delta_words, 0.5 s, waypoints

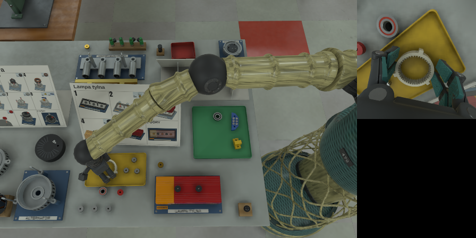R -313 1120 276, 0 100 -1, -63 1 78, 77. Base. Camera 1146, 0 91 41, 100 0 0

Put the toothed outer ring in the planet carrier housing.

R right 16 up 94 away 19 cw 1 close 6 B500500500
